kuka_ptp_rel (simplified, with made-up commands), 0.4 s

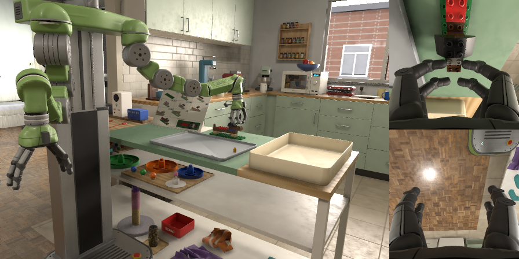R joints 36 -36 84 70 108 162 -18, 353 -394 97, 0 0 -100, 0 100 0, 126, tips 18 -74 147, 18 74 147, -18 74 147, -18 -74 147. L joints 67 49 14 39 146 122 -16, 352 751 85, 15 1 -99, -3 100 0, 25, tips 18 20 131, 18 -21 132, -18 -14 129, -18 14 129. Torso joints 674. Base. Camera 1162 -743 407, -59 78 -21, 79 61 3

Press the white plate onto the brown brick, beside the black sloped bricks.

L: PTP_REL {A1 0.06, A2 -0.02, A3 -0.71, A4 -0.04, A5 0.66, A6 -1.16, A7 0.52}
L: GRIP(9.9)
